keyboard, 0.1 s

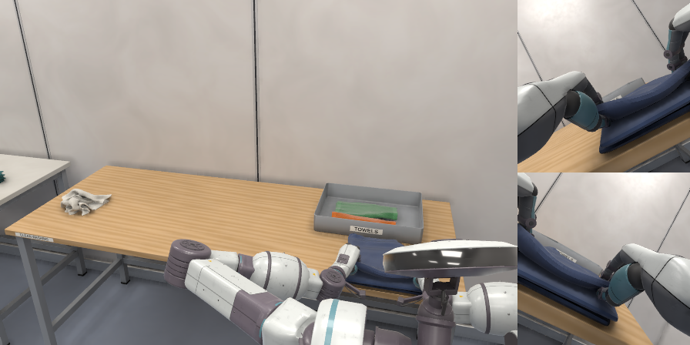R 527 940 1277, 14 68 72, 17 -73 66, 6, tips 22 45 153, 30 71 154, 6 72 154. L 323 937 1343, 34 67 66, -26 74 -62, 0, tips 20 -42 155, 30 -63 155, 6 -62 154. Base. Camera 1799, -1 40 92, 100 2 0

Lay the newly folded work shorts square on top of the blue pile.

R> a1 s2 x6 L> r1 s1
